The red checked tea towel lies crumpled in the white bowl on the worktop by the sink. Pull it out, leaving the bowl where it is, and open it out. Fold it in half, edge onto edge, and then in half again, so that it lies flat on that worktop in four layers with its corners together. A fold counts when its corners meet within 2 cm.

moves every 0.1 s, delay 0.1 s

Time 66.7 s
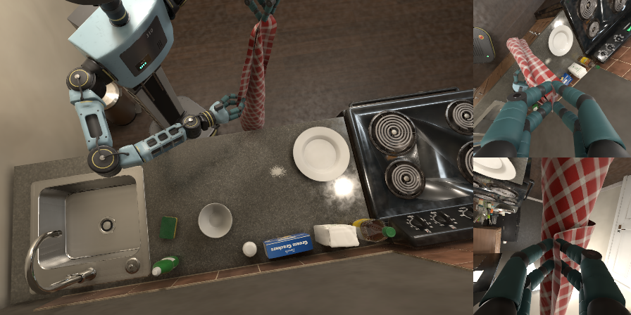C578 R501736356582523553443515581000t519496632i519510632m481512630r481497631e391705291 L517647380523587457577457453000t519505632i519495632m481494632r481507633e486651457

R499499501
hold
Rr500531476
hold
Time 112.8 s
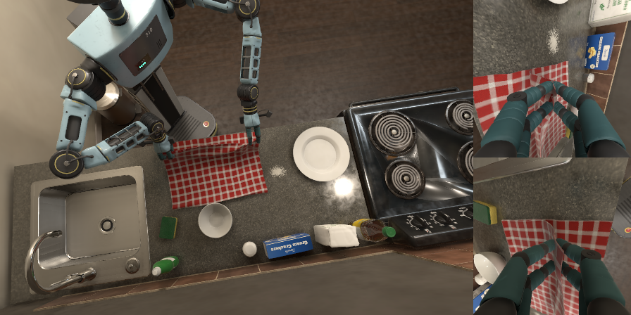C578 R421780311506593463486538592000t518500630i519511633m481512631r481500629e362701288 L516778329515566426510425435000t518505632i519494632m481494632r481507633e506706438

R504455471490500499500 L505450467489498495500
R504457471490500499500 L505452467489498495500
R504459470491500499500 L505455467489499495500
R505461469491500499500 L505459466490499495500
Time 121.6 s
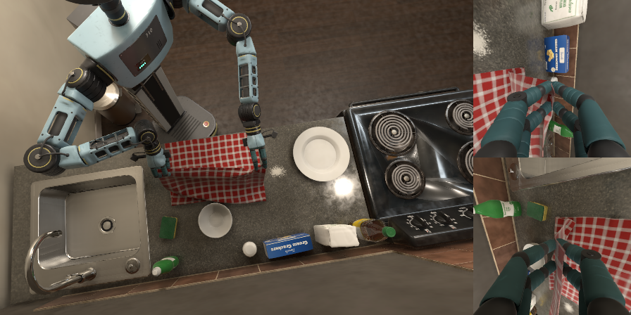C578 R425757288508584447487554583000t518500630i519511633m481512631r481500628e349697291 L521759298521546414505412454000t518505632i519494632m481494632r481507633e498713419

hold
hold
hold
hold
hold
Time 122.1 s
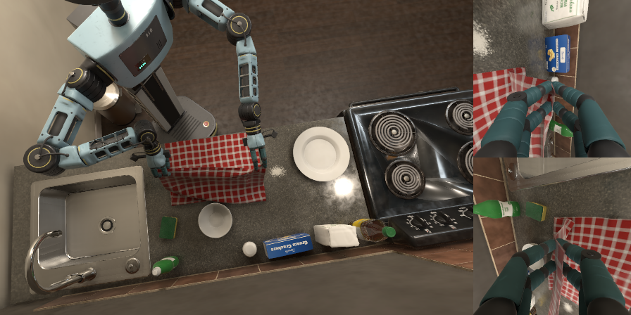C578 R424757288508585448487553584000t518500630i519511633m481512631r481500628e349697291 L521759298521547414505412453000t518505632i519494632m481494632r481507633e498712419

hold
L498499503
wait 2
L499499502
hold
R500498501 L499498501
R500494497498500500500 L500493498499500500500
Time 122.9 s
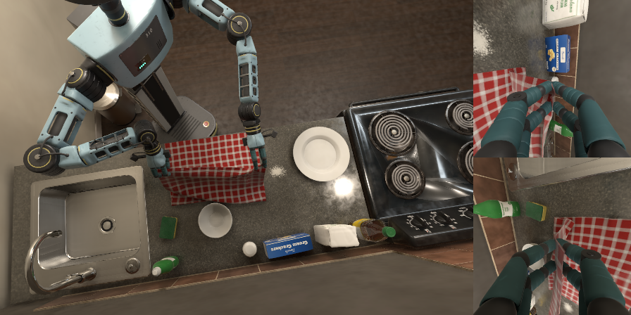C578 R424757288508585448487553584000t518500630i519511633m481512631r481500628e349697291 L521759298521547414505412453000t518505632i519494632m481494632r481507633e498712419

R501487492497500500500 L500486493497499499500
R502478485494500499500 L501475486494498497500
R503471479492500498500 L502467480491497495500
R504466475490500498500 L502461476489497494500
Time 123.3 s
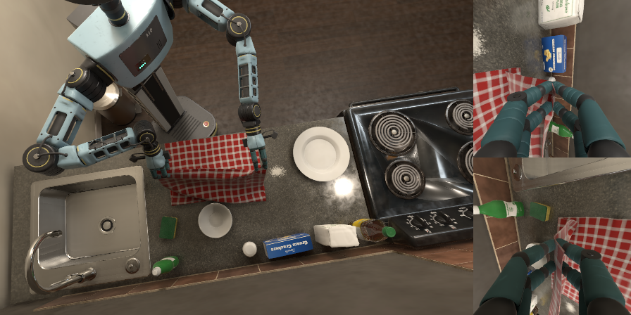C578 R425754286508583445487555582000t518500630i519511633m481512631r481500628e349696291 L521755296522544413505411456000t518505632i519494632m481494632r481507633e497712418

R504464473490500499500 L503458474489497494500
R504463474491500499500e498492501 L503459475489497495500
R503464476491500499500e498492501 L503460477490497495500
R502465478493500499500 L502463480490498496500
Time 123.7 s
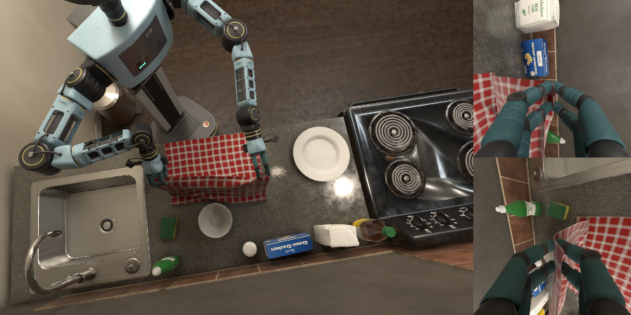C578 R426742276510577437488564576000t518500630i519511633m481512631r481500628e347695292 L522741287527532409500406466000t518504632i519494632m481494632r481507633e493713412

R502467480494500499500 L502465482491498496500
R502467481495500499500 L502466483491499496500
R503468482495500499500 L502467484492498496500
R502472484 L501471487493499497500
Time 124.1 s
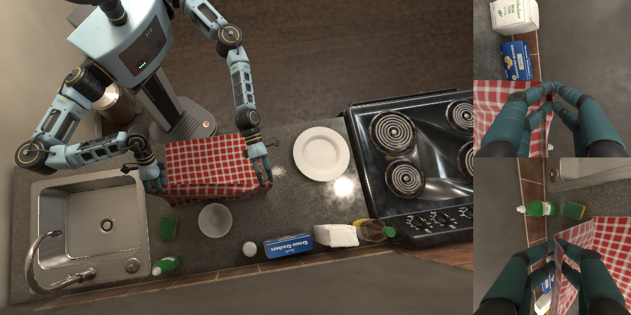C578 R427731269511573432488569572000t518500630i519511633m481512631r481500628e346693292 L523730279530522407496403476000t518504632i519494632m481494633r481507633e488711405

R502478488497500500500 L501477490495499498500
R500490493498500500500 L501489495
R500502498 L500502500
R500514501 L499514503500499501500
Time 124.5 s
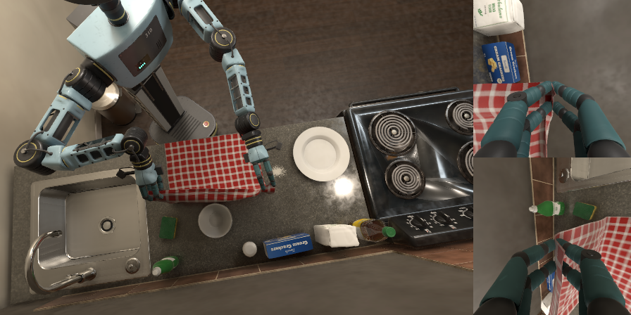C578 R428723263511570430489571569000t518500630i519511633m481512631r481501628e346692292 L524722275531516406494402482000t518504632i519494633m481494633r481507632e483708400

R500523502500500500500 L499523504501499502500
R500528504501500500500 L499528505502499502500
R499529506502500500500 L498530507502500502500
R498529509503500500500 L498530511503500502500
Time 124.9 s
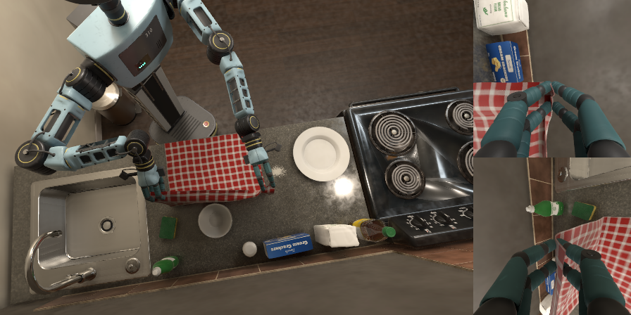C578 R428730263511570430489571569000t518500630i519511633m481512631r481501628e346693292 L524728275532517407495402481000t518504632i519494633m481494633r481507632e481711398

R498529512504500500500 L497529514503501503500
R498527516505500501500 L497527518504501503500
R497524518505500501500 L496524521505502503500e519507519
R497520521505500501500 L496519525507502503500
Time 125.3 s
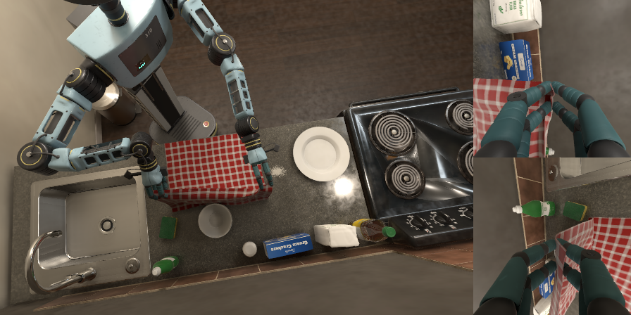C578 R428740266511573433489568572000t518500630i519511633m481512631r481500628e346695292 L524738278531521407498403477000t519504632i519494632m481494633r481507633e483716402

R496516523505500501500 L496516529508502503500
R496514525505500501500 L495514532508502504500
R496513526505500501500 L495512533508503504500
R496512527505500501500e506497499 L495511533509503504500
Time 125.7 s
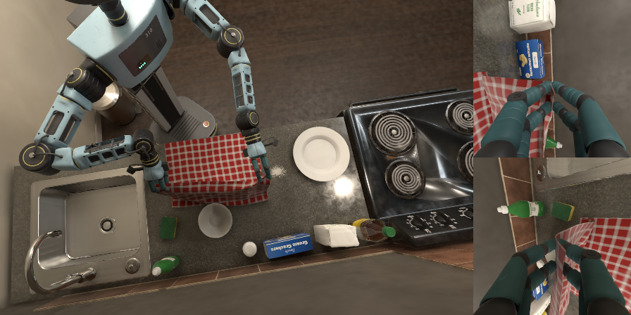C578 R427746273510577437488564576000t518500630i519511633m481512631r481500628e347696292 L523744286528529409501405470000t519504632i519494632m481494632r481507633e491717411

R496511529505500501500 L495509534509503503500
R496509530505500501500 L494508536510503503500
R495507532505500501500 L494505538510503503500
R495506533505500501500 L494504539510503504500
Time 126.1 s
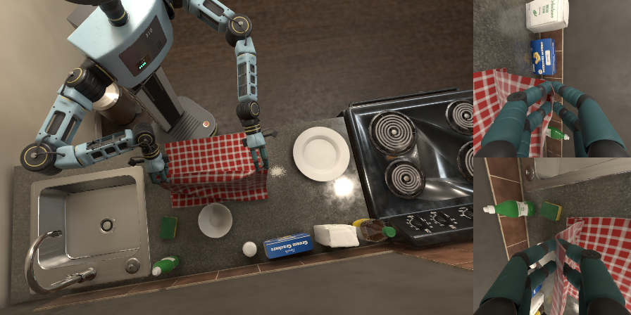C578 R425750282509580441487560579000t518500630i519511633m481512631r481500628e348696291 L521748296525539411503408460000t518505632i519494632m481494632r481507633e499714421

R495506533505500501500 L494503539510503504500
R496505529505500501500 L494502534509502503500
R498504523504500501500i500461473 L495502527507502502500e508482517
R499502514 L497501517505501502500e504487509
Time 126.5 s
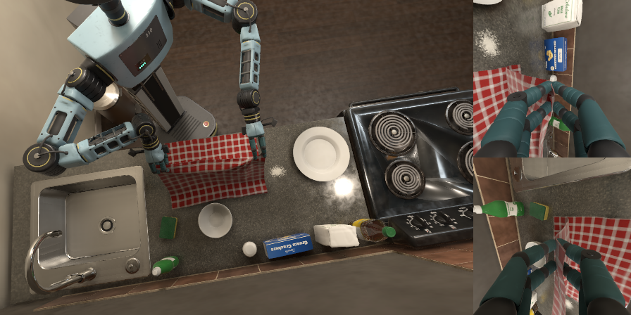C578 R424753293509583445487555582000t518500630i519511633m481512631r481500628e351695291 L519750308521549415505413451000t518505632i519494632m481494632r481507633e504709431

hold
R500500503501500500500 L499499504
hold
hold
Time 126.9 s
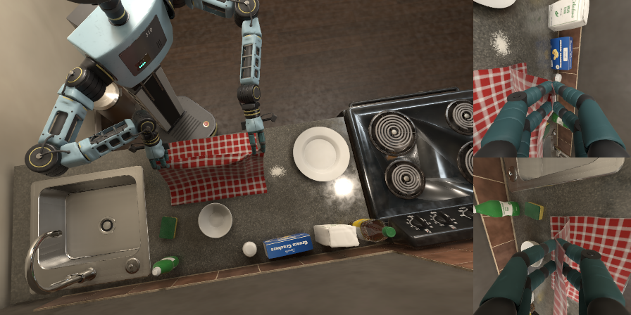C578 R424753296508585447486553583000t518500630i519511633m481512631r481500628e352694290 L519750312519553417507415447000t518505632i519494632m481494632r481507633e505706433

hold
hold
hold
R499499501
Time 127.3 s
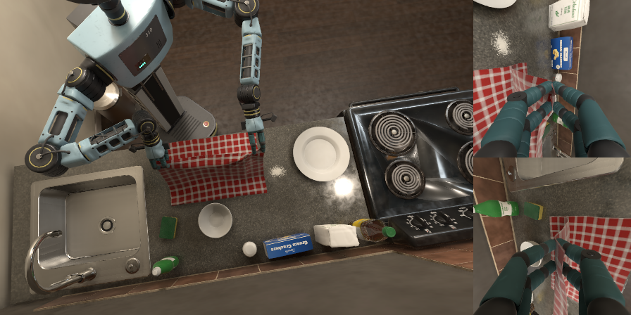C578 R424754296508585448486553584000t518500630i519511633m481512631r481500628e352694290 L518750313519553417507415447000t518505632i519494632m481494632r481507633e505705433

hold
hold
hold
hold
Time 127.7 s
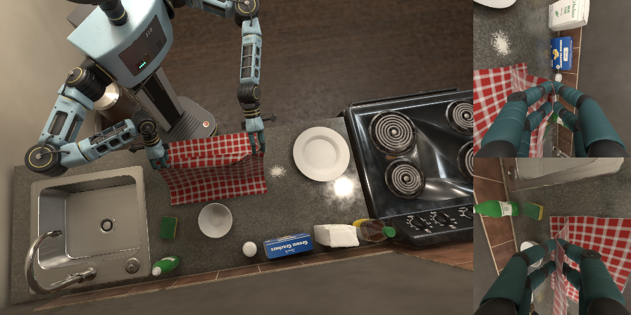C578 R424753296508585448486553584000t518500630i519511633m481512631r481500628e352694290 L518750312519553417507415447000t518505632i519494632m481494632r481507633e505705433

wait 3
R499492496499500499500 L500493494498500499500
R499484489497500499500 L501485484495499497500
R501473479494500498500 L503475471491498495500
R502465470491500498500 L504467461488497494500
R504460465490500498500 L506463455486496494500
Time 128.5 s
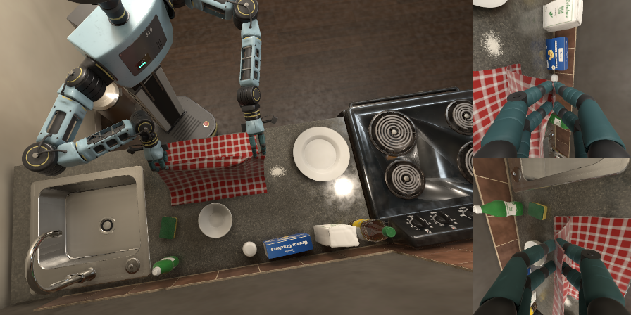C578 R424749293509583445487555582000t518500630i519511633m481512631r481500628e350694291 L519746308521549415505413451000t518505632i519494632m481494632r481507633e504706430

R504458463490500499500 L506461453485496493500
R504459465491500499500 L506461456485496493500
R503461468491500499500 L505463461486497494500
R503464472493500499500 L504465468488498495500
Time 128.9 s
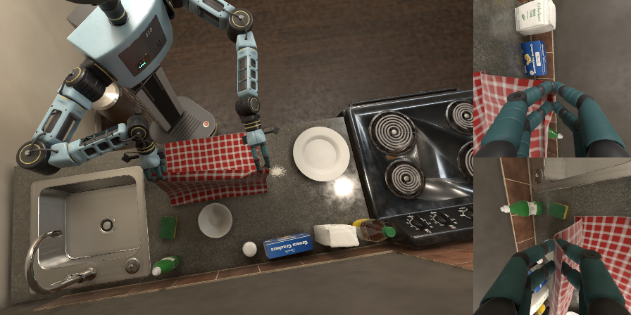C578 R425736280510577437488564576000t518500630i519511633m481512631r481500628e347693292 L522734292527534410500406465000t518504632i519494632m481494632r481507633e498708418

R503466475494500499500 L503467473490498496500
R503468477495500499500 L503468476491498496500
R503469478495500499500 L503470477492498496500
R502474481496500499500r500527480 L502475481493499497500
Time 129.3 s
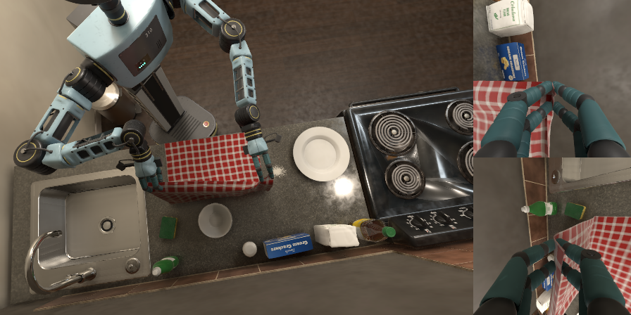C578 R427725270511573432488569572000t518500630i519511633m481513631r481501628e346692292 L523723281530522407495403476000t518504632i519494632m481494633r481507633e491708408

R502480485496500499500 L501482485495499498500
R501492491 L501492492
R500504497 L501504498
R500516501500500500500 L500515502
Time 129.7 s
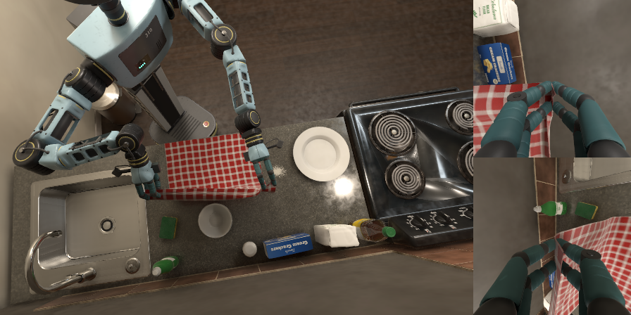C578 R428718264512570429489572569000t518500630i519511633m481513631r481501628e346691292 L524716275532515406493402482000t518504632i519494633m481494633r481507632e484705400

R500524502 L500524503500499501500
R500528502501500500500 L499529503501499501500
R499529502501500500500 L499530503501499501500
R498530504502500500500 L498530506502500502500
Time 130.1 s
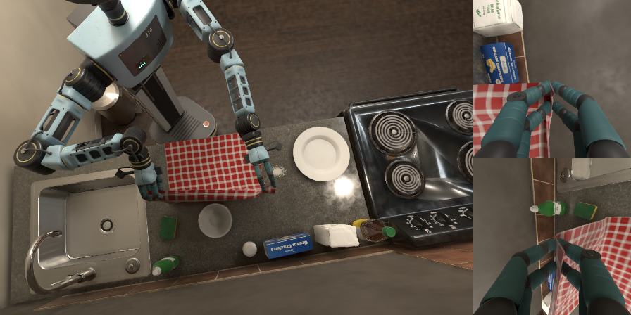C578 R428724264512570429489572569000t518500630i519511633m481513631r481501628e346693292 L524723274532515407494402482000t518504632i519494633m481494633r481507632e481708398

R498530506502500500500 L497530508502500502500
R498530510503500501500e501501500 L498530512503500502500
R498530513504500501500 L498530515503501502500
R498528516505500501500 L497528519505501503500
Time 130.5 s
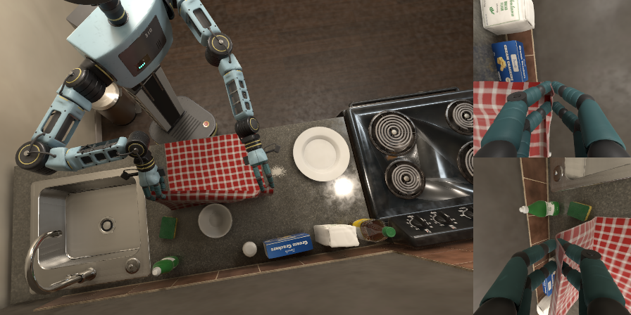C578 R427735265512572431489570571000t518500630i519511633m481513631r481501628e345695292 L524733275532519407496402479000t518504632i519494633m481494633r481507632e480713398

R497527519506500501500 L497527522506502503500e520508522
R496526523506500501500 L496524527507502504500e526503525
R496524525507500501500 L495524530508503504500e527498528
R496523527507500501500 L495523533510503504500e526495530
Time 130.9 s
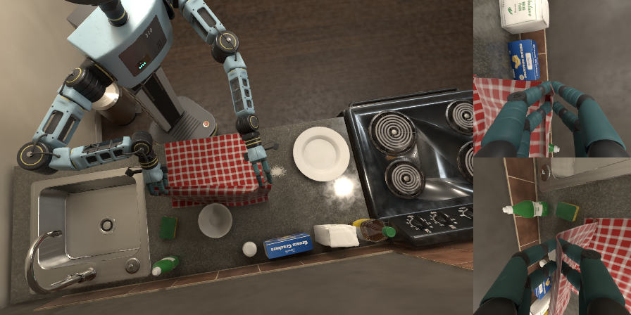C578 R427745270511576436488565575000t519500630i519511633m481512631r481501628e346695292 L523743281530525408499404473000t519504632i519494632m481494633r481507633e486717405

R496522527508500501500 L495523534510503504500e524491527
R496523527508500501500 L495522534511503505500e521488525
R496522526508500501500 L495522533510503505500
R497519523506500501500 L495519529509503504500
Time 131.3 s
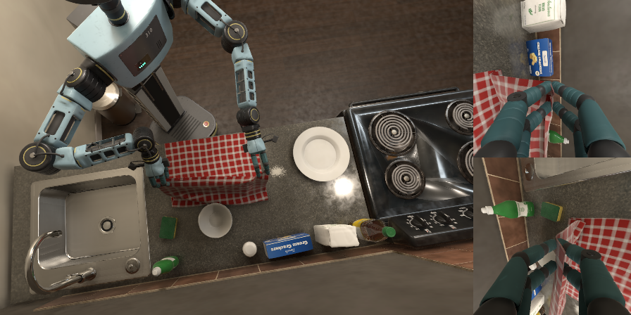C578 R425753279510581442488559580000t519500630i519511633m481512631r481500628e347696292 L522750291526536410502407463000t519504632i519494632m481494632r481507633e495716415

R497515518505500501500t500521486 L496514523507503503500
R498509512 L497509515
hold
hold
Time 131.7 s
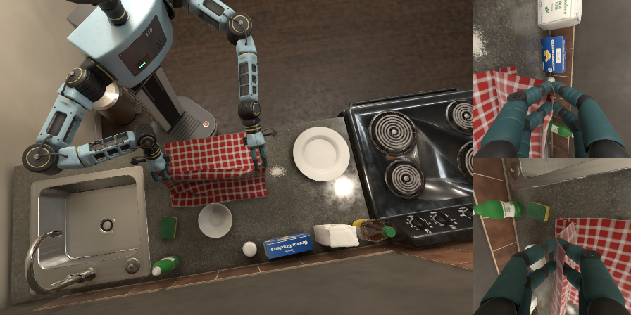C578 R424758285509584447487554583000t519501630i519511633m481512631r481500628e348697291 L521756299522544413504410456000t518505632i519494632m481494632r481507633e499714421

hold
L499499502501500500500
hold
Rr500527479
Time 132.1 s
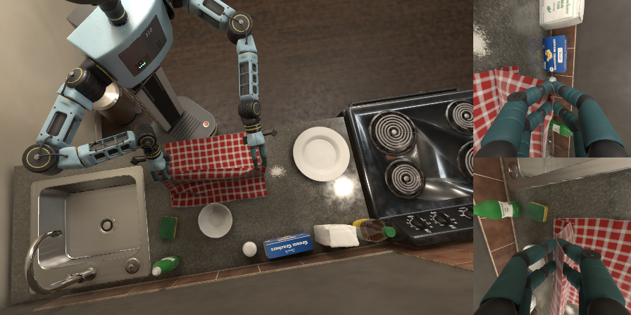C578 R424759285509585448487553584000t519501629i519511633m481512631r481500628e348697291 L521757299521545413505411455000t518505632i519494632m481494632r481507633e499713421

hold
hold
hold
hold
